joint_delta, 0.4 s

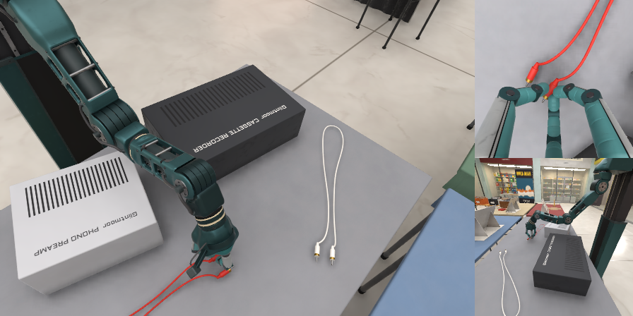R joints -5 35 70 -10 -66 -165, 634 33 836, 0 0 -100, -99 16 0, 5, tips 0 -17 152, 7 4 149, -7 4 148. Torso joints 660. Base. Camera 838 -147 1563, -41 46 -79, 70 71 6

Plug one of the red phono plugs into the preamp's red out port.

R500518565505418485524t500533478i471483470m529483471 B500500500
